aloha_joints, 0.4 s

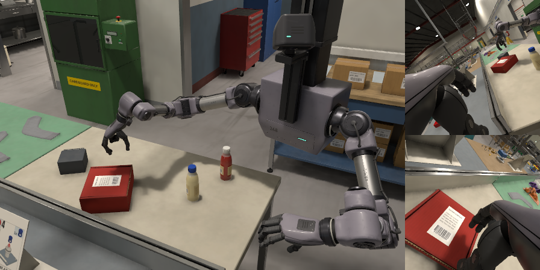R joints 15 65 105 46 -95 53, 466 -587 209, -11 11 -99, 71 -68 -15, 60, tips 15 9 124, 24 84 125, 5 85 125, -11 40 66, -27 37 59. L joints 38 32 107 92 -93 -26, 534 225 287, 8 -45 -89, -34 83 -44, 66, tips 15 -6 124, 24 -87 126, 5 -87 125, -14 -87 122, -36 -87 109. Torso joints 503. Base. Camera 1142 509 966, -65 -58 -49, -67 75 -1
[0.662, 0.564, 1.870, 1.607, -1.623, -0.459, 0.69, 0.015, -0.006, 0.124, 0.024, -0.087, 0.126, 0.005, -0.087, 0.125, -0.014, -0.087, 0.122, -0.036, -0.087, 0.109, 0.264, 1.139, 1.831, 0.805, -1.652, 0.922, 0.63, 0.015, 0.009, 0.124, 0.024, 0.084, 0.125, 0.005, 0.085, 0.125, -0.011, 0.040, 0.066, -0.027, 0.037, 0.059, 0.503, 0.000, 0.000, 0.000]

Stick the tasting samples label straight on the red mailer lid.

done
